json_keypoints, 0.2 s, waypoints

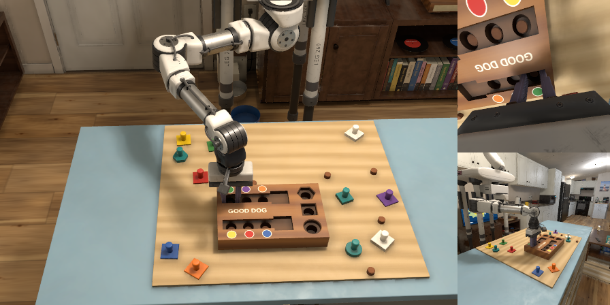R 723 -162 54, 0 0 -100, 0 -100 0, 25. Base. Camera 1589 -195 1093, -71 2 -71, 3 100 0
{"arm": {"points": [722.4, -162.6, 174.2, 722.9, -139.8, 54.3, 722.9, -184.9, 54.2]}, "base": [0.0, 0.0, 0.000]}

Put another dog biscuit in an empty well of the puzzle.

{"arm": {"points": [722.3, -163.6, 174.5, 722.8, -137.0, 54.5, 722.8, -189.8, 54.5]}, "base": [0.0, -0.2, 0.000]}
